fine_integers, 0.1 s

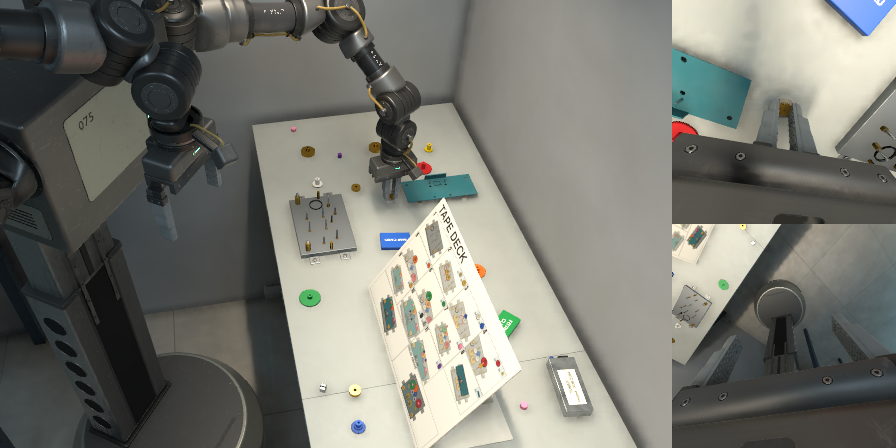R 365 -130 554, 0 0 -100, 0 -100 0, 110. L 462 531 41, 0 0 -100, -71 -70 0, 13. Base. Camera 825 -687 1231, -27 64 -72, 92 40 1
36522,-12991,55401,-31415,15,6,11000,46169,53125,4109,28965,-12164,21,1336,0,0,0

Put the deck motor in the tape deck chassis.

36430,-13061,55394,-31411,14,-7,11000,43048,51488,7285,29009,-12045,-12,41,16,0,1
